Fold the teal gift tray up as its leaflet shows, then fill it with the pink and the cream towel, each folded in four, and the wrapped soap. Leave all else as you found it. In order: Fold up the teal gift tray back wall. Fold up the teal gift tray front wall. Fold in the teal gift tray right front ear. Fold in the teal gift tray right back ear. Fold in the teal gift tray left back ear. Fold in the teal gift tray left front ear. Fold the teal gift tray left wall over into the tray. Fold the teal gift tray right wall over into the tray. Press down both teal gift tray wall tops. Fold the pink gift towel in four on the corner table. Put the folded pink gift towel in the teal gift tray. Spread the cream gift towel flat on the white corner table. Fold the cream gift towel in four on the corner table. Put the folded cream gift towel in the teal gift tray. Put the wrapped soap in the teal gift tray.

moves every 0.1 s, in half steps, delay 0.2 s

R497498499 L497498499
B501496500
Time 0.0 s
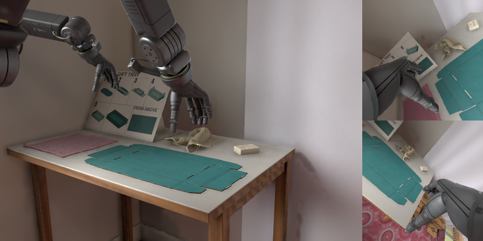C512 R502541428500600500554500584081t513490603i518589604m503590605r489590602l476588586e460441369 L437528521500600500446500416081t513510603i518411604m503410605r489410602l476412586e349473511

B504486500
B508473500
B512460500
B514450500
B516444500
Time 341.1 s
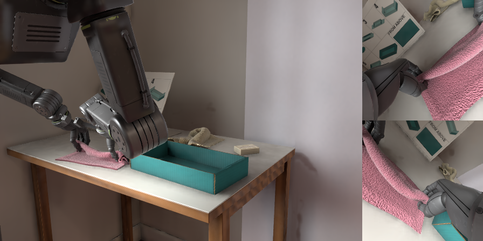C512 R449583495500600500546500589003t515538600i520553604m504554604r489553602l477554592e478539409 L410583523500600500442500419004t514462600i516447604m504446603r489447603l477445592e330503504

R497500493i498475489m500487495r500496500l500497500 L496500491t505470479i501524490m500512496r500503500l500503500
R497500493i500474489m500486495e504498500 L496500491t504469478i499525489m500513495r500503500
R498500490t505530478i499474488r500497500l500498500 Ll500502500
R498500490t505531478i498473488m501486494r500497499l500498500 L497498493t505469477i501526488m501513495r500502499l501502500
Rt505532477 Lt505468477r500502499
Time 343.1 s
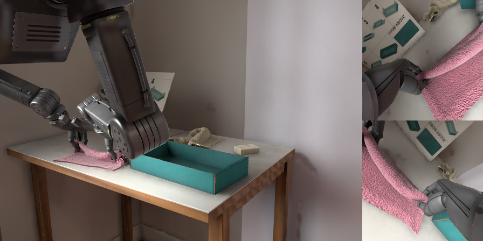C512 R448582493500600500546500589002t514538601i517553606m502552606r489547603l477547592e479539408 L409582521500600500442500419002t516462602i518447606m504449605r489455603l477453592e329502504

R513472520r501498499e492498512 L518470525
R516476526m502484493e489498516 L519476533t504465473
R517480534l500499500 L521480539
R521484537 L521484543m500515493
R520488539 L523490542
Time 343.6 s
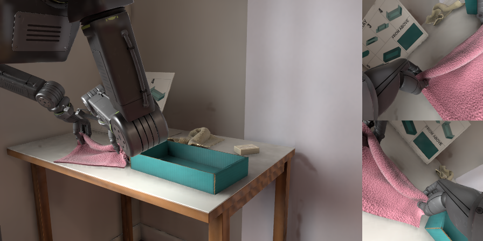C512 R450577498500600500546500589002t514538601i517554606m503552606r489547603l477547592e478539411 L412576526500600500442500419002t516462602i517446606m504449605r489456602l477454592e330500506

R519496538499498503500 L523498542498502501500
R520506535497496503500 L522508540497504503500
R519514533495494502500 L521514539495504504500
R517520534495494502500 L521520539495504504500
R517524534495494502500 L521522539495504504500
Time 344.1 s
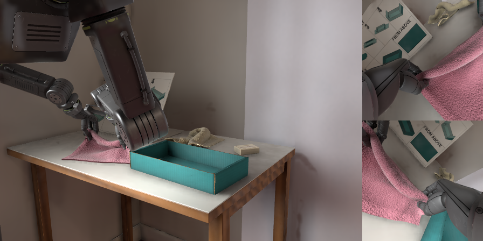C512 R454576506499600499545501589002t514538601i518554606m504552606r489547603l477546592e478537416 L417576535499600499441498419002t516462602i517447606m505449605r489456602l477454592e334501509

R516522532 L519522538
R515518528 L517518534e532504514
R512512523498498501500 L515512528
R510508517 L511508519500500500500
R507504510 L508504512
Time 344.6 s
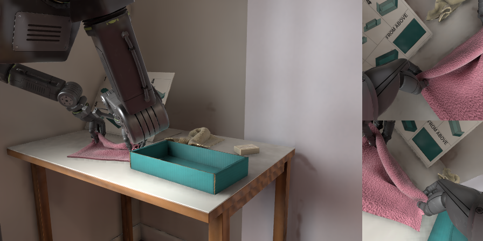C512 R457580512498600496542505591002t515538601i518553606m504552606r489546603l477546592e478535422 L421580543496600496439495421002t516462602i517447606m505449605r489456602l477454592e340503511

R504502505
hold
hold
hold
R501502497504500500500 L499500498
R500506496506498499500 L499502498
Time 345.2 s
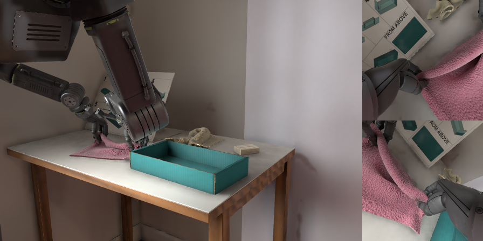C512 R458581514498600495541505591002t515538601i518553606m504552606r489546603l477546592e478534424 L422581545497600496439495421002t516462602i517447606m505449605r489456602l477454592e343503512

R500510496509496496500 L499504498
R500512496509496496500 L501504497
R500512496509496496500 L501506497
R500512496509496496500t505533476 Lt504465475m499515493
R502512499t503526484i499476490m500487494r500499499l500501500 L503504501t502473483i499524490m499512495r500499500l500499500
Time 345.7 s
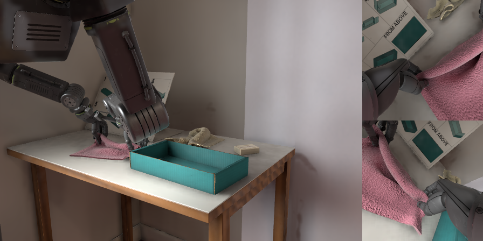C512 R458582514500600499540501592002t515538601i518554606m504552606r489546603l477546592e478535423 L422582545497600496439495421002t516462602i517447606m505449605r489456602l477454592e343503512

R503510501t500506497i500488496m500495497r500503499l500506500 L503502503t498493497i500512496m499505498r500495500l500495500
R504510505t498491503i500497499m500499499r500505499l499508500 L505502507t497509502i500503499m499500499r500492500l500493500
R505508507t498488503i500498499m501500499r500505500l500506500 L507500506t496510502m499501499r500495500
R505508507t497484503i500501499m500503499r500507500l500506500 L508500508t496514502i500498499m500497499r500493500l500493500
R505504507t497489502i500502500m500503500r500504500l500503500 L507498506t497509501i500499500m500498500r500498500l500497500
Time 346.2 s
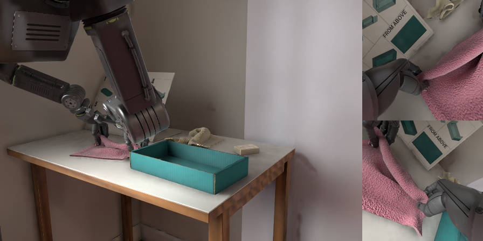C512 R458583515501600503538496592007t515533603i518553606m503552605r489550602l477552592e479535422 L422583546497600496439495421007t515467603i518448606m503448606r489450602l477449592e344504512

R505504507t497485502i500508501m500508501r500507500l500506500 L507498506t498512500i500494500m500494500r500493500l500493500
R505504507r500504500l500504500 L507498506t500503500i500498500m500498500r500497500l500498500
R505504507t498484500i500513501m500511501r500506500l500507500 L507498506t501504500i500493500m500493500r500493500l500493500
R505504507t499489500i500507500m500504500r500501500l500502500 L507500506t501499500i500497500m500497500r500498500l500497500
R504504505t499485499i500506500m500505500r500506500l500506500 L507498506t500504500i500493500m500493500r500493500l500493500
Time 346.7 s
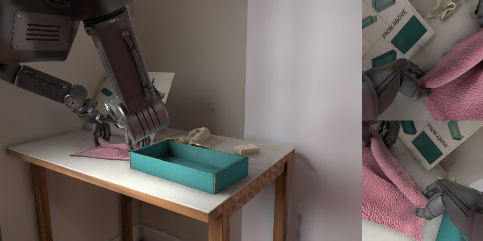C512 R459583517501600503538497592023t512521605i518556605m503558605r489558602l477559592e478535423 L423583547497600496439495421025t512481605i518444605m503444605r489443602l477442592e345504513

R504504505i500501500m500501500r500504500l500504500 L507498506t500501500i500498500m500499500r500498500l500499500
R504502505t500485499i500504500m500504500r500507500l500507500 L507498506t500506500i500494500m500494500r501494500l500494500
R504502505t500488499i500504500m500505500r500506500l500506500 L507500506t500501500i500499500m500499500r501499500l500499500
R505500507t500489499i500505500m500506500r500506500 L507500506t500506500i500494500m500493500r500494500l501494500
R505500507t500492499i500506500m500506500r500506500l500506500 L505500507t500502500i500499500m500498500r500498500l500499500
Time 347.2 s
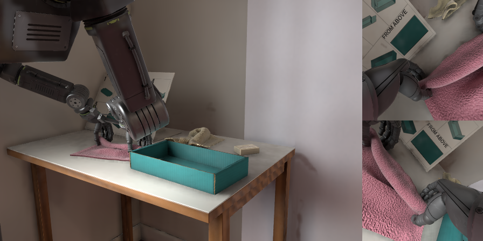C512 R460584519501600503538497592049t512505603i518566605m503566605r489566602l477568592e478534425 L425583549497600496439495421037t512485605i518436605m503436605r490436603l476434592e347504513

R503500507t500494500i500505500m500505500r500505500 L506498504t500506500i500494500m500494500r500494500l500494500
R503498507t501497500 L506498504t500507500i500493500m500493500r500493500l500493499
R502492504t501500501l500501500 L503490503m500494500
R503486501t501503501 L503478501
R502472499t501505501e512496503 L502460499
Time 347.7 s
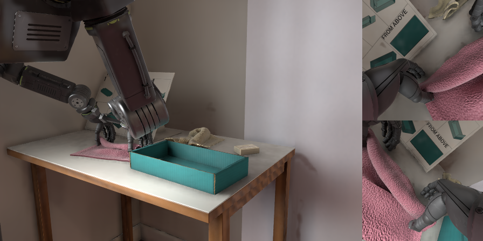C512 R461584521501600503538497592065t512495603i518573605m503573605r489574602l477575592e478533426 L426583550497600496439495421052t512493605i518428606m503428605r490428603l477426592e348504513

R501462497t500506501 L501448497r500502500l500502500
R501454497t500506501 L497448493t501495500i500503500m500502500r500506500l500506500
R500454496i500499500m500499500r500499500l500499500 L492456482t500499500i500502500r500501500l500501500
R499456492t500505500i500498500r500495500l500495500 L483464466t500495500i500503500m500502500r500503500l500502500
R496460486t500515500i500492500m500496500r500494500l500494500 L473472449t501487499i500507500m500505500r500504500l500504500
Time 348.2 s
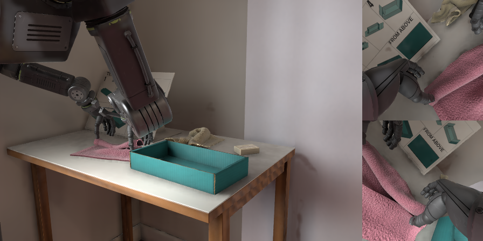C512 R461578521501600503538497592058t513503605i518573605m503574605r489574602l477576592e480533427 L426576550497600496439495421052t513493605i518428605m503427605r490430603l477429591e346502515

R491468475t500503500i500498500m500498500r500499500l500499500 L466480432t500499500i500501500m500501500r500502500l500502500
R487476466t500508499i500495499m500496499r500497500l500498500 L461486423t500493499i500505500m500504500r500499499l500499500e453484484
R486486463498496501500t500498500i500501500m500498500r501500500l500501500 L464494424502494499500t499505500i500498500m500501500
R486496463496492502500t500499500i500499500m500498500r500498500l500499500 L468502427504486498500t500502500i500501500m500502500r500501500l500501500
R487506466496488502500t500498500m500498500r500499500 L473512433505480496500i500499500
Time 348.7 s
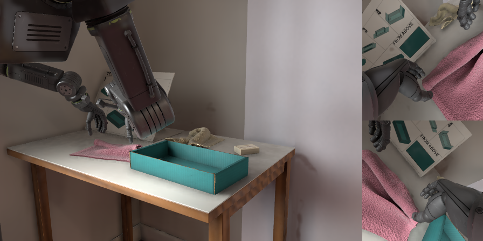C512 R460571517501600503538497592043t513513604i518567605m503569605r489569602l477570592e481533425 L420571539497600496439495421040t513485604i518434606m503432605r490431602l477429591e338499512

R489510470496488502500t500501500m500498500l500498500 L479518437505478496500i500501500m500501500
R491512475496490502500t500506499i500498500m500499500r500499500 L484518448505480496500r500501500
R494512481496492502500t500501500i500499500m500499500 L489514461504486498500
Rt500499500 L494508476504492498500
L497504488502496499500
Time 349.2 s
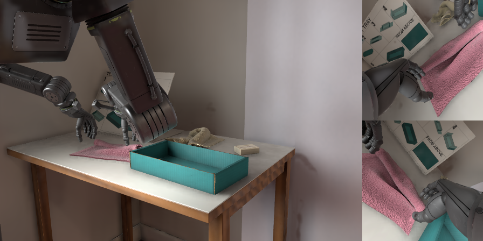C512 R457572511500600501532499595040t513514604i518566605m503567605r489567602l477569592e483535421 L415574527499600499450499413042t513488605i518433606m503433605r490433602l477431591e333501508

hold
hold
hold
R499500492502502499500 L500500496m500501500l500501500
R497502488t500501500r500499500l500499500 L499504494t500499500i500501500r500501500
R496506480505504498500i500499500m500499500 L496510491502498499500t500494499i500503499m500502499
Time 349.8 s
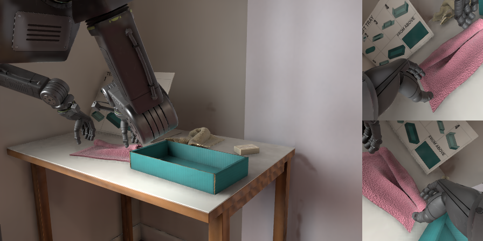C512 R457573510500600500530500595041t513512604i518566605m503567605r489567602l477569592e483535420 L414574526500600500452500412042t513488605i518433606m503433605r490433602l477431591e332502507

R493510475507506497500m500498500r500498500l500499500 L495514489504496498500t500498500i500502500m500502500r500502500l500502500
R492514471510510498500t500506500i500497500r500494500l500495500 L495518489505496498500t500494500i500503500m500502500
R492516471510510498500t500502500i500499500r500498500l500499500e494510472 L495520489505496498500t500501500i500499500m500499500
R494520476510510498500t500506499i500496500m500498500r500495500l500495500 L495522489505496498500i499500500m500501500r500501500
R495522483507508497500t500498500i500500501m500499500r500502500l500501500 L496522491i500499500
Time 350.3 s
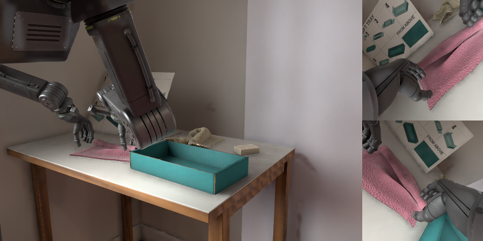C512 R456575507501600504534496594036t513516604i518564605m503565605r489563602l477565592e482536416 L414577524501600502454502411035t513483604i518436605m503436605r490435602l477433591e332503506

R497526488t500498500i500501500 L498522495504498498500m500501500
R499528492 L498522496
R500532496 L498522496
R498532496 L500520496
R498528496 L501518497
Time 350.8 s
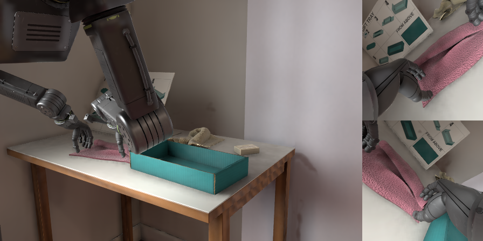C512 R455580504503600508538492592036t513515604i518564605m503564605r489565602l477566592e481538412 L413582523502600504455505411037t513485604i518435605m503436605r490435602l476433591e333506504

R499522498 L501512497
Rm500501501
R501514497i500499500
Lt501501501i500501500
Rt500501500i500498500m500499501r500498500l500499500 L500506500t501499501i500503500m500502500r500502500l500502500
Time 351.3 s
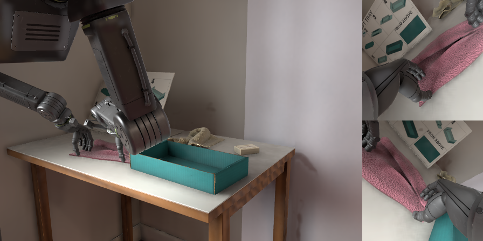C512 R455583504504600509538490592037t513515604i517564605m503564604r489565602l477566592e480538412 L413584523502600505455505411036t512485604i518435605m503436605r490435602l476433591e333508503

Rt501511499i500495500r500495500l500495500 Lt502489499i500506500m500503500r500506500l500506500
Rt502523494i500489498m500495499 Lt503477494i499512498m500507499
Rt503530490i500483497m501492499r500495500l500496500 Lt503471491i499514497m500508498r500505500l500505500
Rt501516494i500487497r500495500l500497500 Lt501485496i500509498r500505500l500505500
Rt500500501i500493499m500496501r500495500l500496500 Lt500500501i500503500m500504500r500506500l501506500
Rt499493504i500496500r500495500l500495500 Lt499505503i500502500m500502501r500505500l501505500
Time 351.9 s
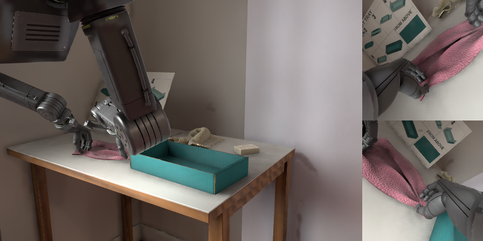C512 R455583505504599509538490592011t514536600i518558604m503560603r489560602l477561592e480538412 L413584523502600504455505411008t514465600i517446604m503442604r490441602l476439591e334508503

Rt499491504i500498500 Lt499507503i500501500r500504500l500504500
Rt499493503i500498500m500499501r500496500l500497500
Rt499493502i500500501m500501501r500499500l500501500 Lt499506502i500498501m500499501r500499500l500499500
Rt499489502i500503501m500503502r500503500l500505500 L499504498t499510502i501495501m500496501r500494500l500494500
Rt499487502i500504501m500504502r500506500l500507500 Lt499513502i501493501m500494501r500491500l500491500
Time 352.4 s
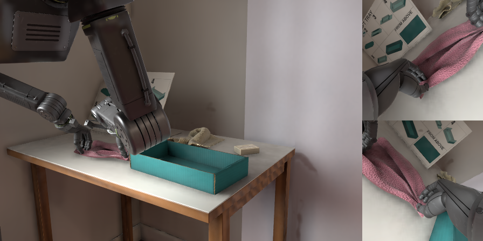C512 R455583505504600509538490592010t514533602i518556604m503556603r489555602l477556592e480538412 L413584523502600505455505411009t513468602i517447604m503445604r490448602l477446591e334508503

Rt499489502i500505501m500504502 Lt499512502i500493501
Rm500504502r500504500 Lt500512502i500494501m500495501
Ri500504501r500504500 Lt500511502
Rt500499500 Lt500511501i500497500
Rt500502500i500501501m500501502r500500501l500499500 Lt500509501i500499500m500500501r500502500l500502500
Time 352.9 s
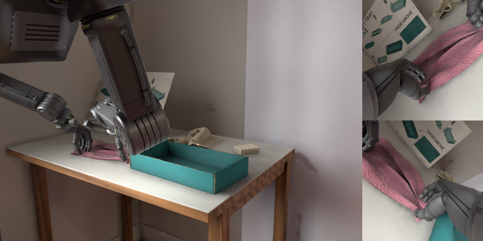C512 R454583504504600509538490592027t512519605i517558605m503559604r489559602l477562592e480538412 L413584523502600505455505411023t512476604i517440605m503440605r490439602l477438592e333508503

Rt501507499i500499500m500501501r500494500l500495500 Lt500509501i500501500
Rt501514497i500495499m500499500 Lt501496500i500504500m500501500r500505500l500505500
Rt502518495i500492498m500497500r500495500l500496500 Lt502483496i500509498m500504498
Rt501515495i500492498r500496500 Lt503472490i500515496m500508497
Rt502517493i500488497m500495500r500496500l500498500 Lt505466482i499519493m500511496r500502500l500502500
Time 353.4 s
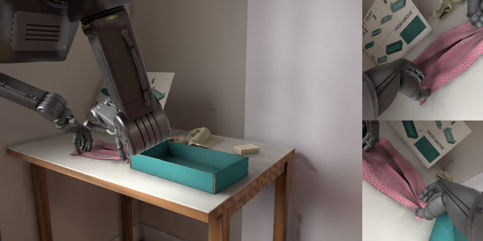C512 R455583504504600509538490592020t513525604i517557605m503558604r489558602l477558592e480538412 L413584523502600505455505411027t512480604i518440605m503440606r490442602l476440592e334508503

Rt501511496i500490498m500496500r500496499l500498500 Lt502481490i499513495m500508498r500503500l500503500
Rt500511495i500489497m500495499l500498500 Lt501488495i500511497m500505499r500503500l500503500
Rt500512494i499487496m500494499r500495499l500497500 Lt502490496i500510497r500503500l501503500
Rt501514493i499486496m501493499 Lt502488495i500512497m501506499r500503500l501503500
Rt501518490i499484494m501492498 Lr500503500
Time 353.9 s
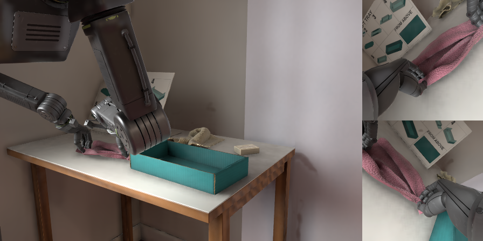C512 R455583505504600509538490592005t515537600i518554604m503556603r489555602l477555592e480538412 L413584523502600505455505411002t514461599i517447604m503446603r490447602l476445592e334508503

Rt502522487i500481493m501491498r500497500l500498500 Lt502485492i500514495m501507498l500502500
Rt503524484i500479491m500490497r500497500 Lt503480489i499517494m500509497r500502500l500502500
Rt503525483i500477490m500490497r500497500l500498500 Lt503476485i499519492m500510496
Rt503524482i499475489m500490496r500497500l500498500 Lt505472480i499523489m500512495r500502500
Lt505471479i500524489m501513495l500502500
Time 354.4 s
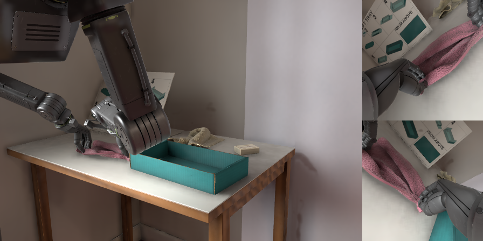C512 R455583505504600509538490592000t515542599i518553605m504552603r489551602l477552592e480538412 L413584523502600505455506411001t514461600i518448605m504447604r490450603l477449592e333508503

Rt505523482i501473488m501490497r500498500l500498500 Lt505471478r500502499
Lt505470478i499525488m501513495
Rt505523482i500473487r500498500l500498500 Lr500502500l500501500
Rt504524482i500472487m501490496r500498500 Lt505470477i499526488l500501500
Lt505470477m502513495r500502500l500501500
Rt504519485r500498500l500499500 Lt505469477
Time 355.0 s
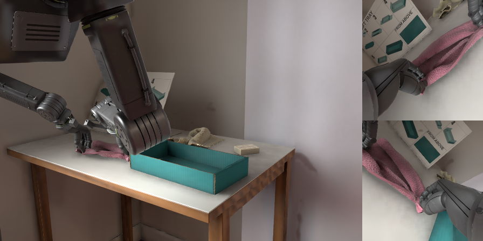C512 R455583505504600509538490592000t515546597i517553605m503548603r489547602l477548592e480538412 L413584523503600505455506411000t514460600i517448605m502449604r490453602l477452592e333508503

Ri499473487m500493497l500498500 Li499527487m502513494l500501500
Rt500485510i500503501m500501504r500496501l500495500 Lm501514494r500501500
Rt500486510r500496500l500495500 Lt505468476l500501500
Rm500500503r500495500l500495500 Lr500501500
Rt501491506r501495499 Ll500501500
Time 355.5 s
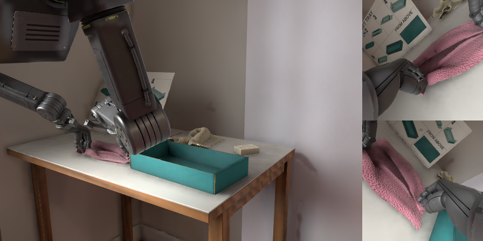C512 R455583505504600509538490592000t512551596i518548604m503544602r489544602l477545592e480538412 L413584523503600505455506411000t515460601i518448605m504449605r490454602l477453592e333508503

Rt501496503i499498499r501501500l499500500 Lt505468475i499528486r500501500
Rt503510493i499488495m501495498l500503500
Rt506526480i498477490m501489495r500501500l500501500
Rt507531474i498474487m501487494
R500500500500500500500t507528476 L500500500500500500500
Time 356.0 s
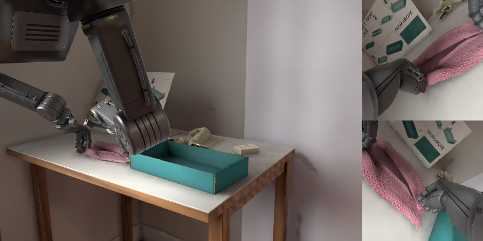C512 R455583504504600509538491592000t512550600i518550605m503544604r490541602l477542592e480538412 L413584523503600505455506411000t515460601i517448605m503449605r490455602l477454592e333508503

Rt507525478i498478488
Rt507524479 Lm501515493
Lr500501500
hold
R500498496
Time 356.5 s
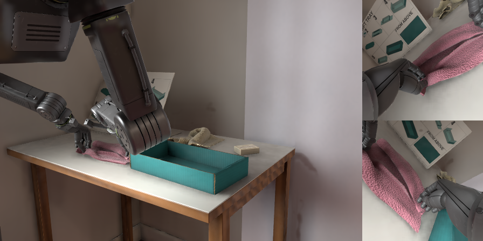C512 R455582505504600509538490592000t512557597i518545603m504540603r490539601l477542592e480538412 L413584523503600505455506411000t515460601i517448606m503450605r490455602l477454592e333508503

R500488496t507522480i498480490
R500476496498500501500t506517485i498483492m500498499l500501500
R501466497t503501498i499491497m500504502r500504501l499504500
R501462497499500503500t501479507i500502501m499512504r500508500l499509501
R501466497t501470509i500508502m499513504r500508500l500510500
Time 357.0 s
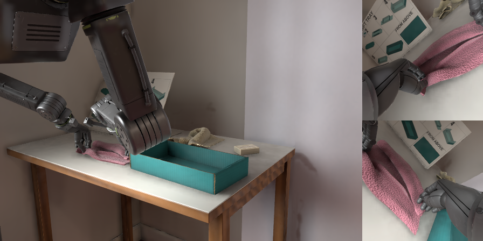C512 R455581505504600508538491592000t512559595i518543603m504535600r490540602l477542592e480538412 L413584523503600505455506411000t515460601i518448606m504450605r490456603l477454592e333508503

R498470496t500474509i499505502l500505499
R498474495t500472508i500509502m499513505r500507500l501505499
R495478493t500476508i500508502m499514506r500504500l500503500
R496482491t499471507i500514502m499519506r500507500l500507500
R493484490t499476507i501510503m499514506r500501500l500502500 L499500498
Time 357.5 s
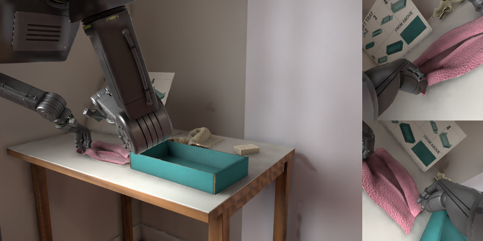C512 R454575504503600508538492592000t513550597i519543604m504536598r490550602l477552592e481538412 L413584523503600505455506411000t515460601i518448606m504450605r490456603l477454592e333508503

R492488488t499470507i501516504m499519507r500506500l500506500
R492490488t498474507i502512504m499515508r500501500l500501500 L497500499
R492492488t498471506i500515503m499518507r500506500l500505500
R492494488t499491501i499503500m500508502r500501500l500499500 L497502499498500501500
R493496490t500492501i499506500m500511501r500505500l500505500
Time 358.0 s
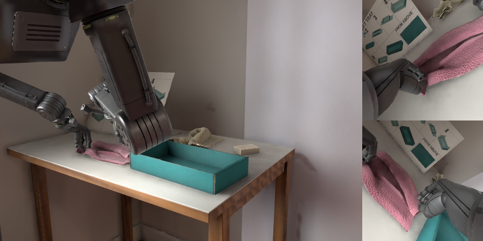C512 R453572503503600508538492592010t512530601i520555607m503549603r490557602l477559592e480538411 L413584523503600505455506411000t515460601i518448606m504450605r490456603l477454592e333508503

Rt501494501i499506499m500509501r500505500l500506500
Rt501495501
Ri499502499
R499500498t500499501
Rt501500501
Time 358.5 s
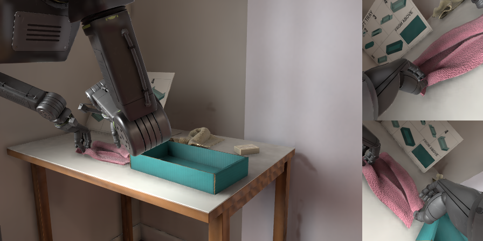C512 R452571501503600508538492592036t512515603i519564606m503563605r490564602l477566592e480538410 L413584523503600504455505411000t515460601i518448606m504450605r490456603l477454592e333507503

hold
Ri500499500l500499500
R498500496t500501500
R498500495502502499500t500503500i500497500m500498500r500498500l500498500
R496500491504504498500t500505500i500496500l500498500
R494502487505504498500t501515497i499491498m501496499r500496500l500496500
R494504485507506495500t500503500i500498500m500497500
R491506484509506496500t500508499i500494499m500497500r500495500l500495500
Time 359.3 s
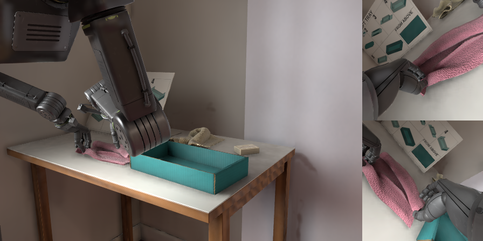C512 R452571501503600509539491592033t513517604i518561606m503562605r490563602l477565592e479539410 L413584523503600504455505411000t515460601i518448606m504450605r490456603l477454592e333507503

R492508486509506496500t499497502i500500501m500499501r500498500l500498500
R492510486509506496500t499501501i500497500m500495500r500495500l500495500
R495512489509506496500i500499500m500499500
R496514491509506496500t501513496i500492498m500496499r500495500l500495500e498502490
R496518491509506496500t500502500i500498500m500498500r500498500l500498500
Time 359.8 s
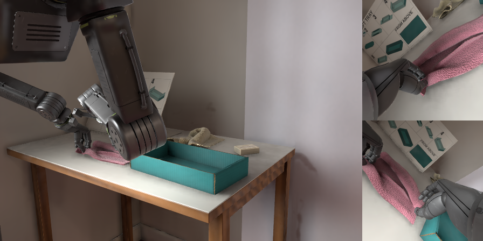C512 R450572499506599513542486590021t513524604i518556605m503559605r490558602l477560592e477540407 L413584523503600504455505411000t515460601i518448606m504450605r490456603l477454592e333507503

R497522493509506496500t500502501i500497501m500495501r500496500l500496500
R498524495509506496500i500499501m500496501
R498526496507506497500t500501500i500497500m500495500r500497500l500497500
R499536498t501510497i500494498m500496498r500498500
R502544499t500501500i500499500m500498499
